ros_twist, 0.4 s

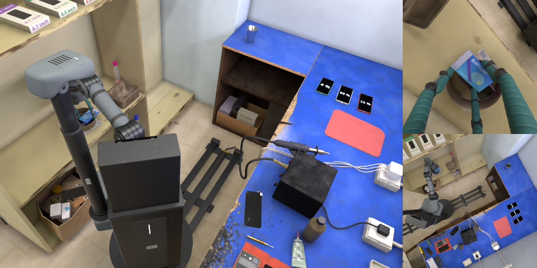R 656 268 593, 4 -9 -99, -69 -72 4, 81. Base. Camera -663 -10 1835, 64 -19 -74, -22 -97 7

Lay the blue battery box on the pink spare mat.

twist: {linear: {x: 0.005, y: -0.018, z: 0.133}, angular: {x: 0.11, y: 0.04, z: -0.02}}
gripper: {position: 0.072}
cmd_vel: {linear: {x: 0.000, y: 0.000}, angular: {z: 0.000}}
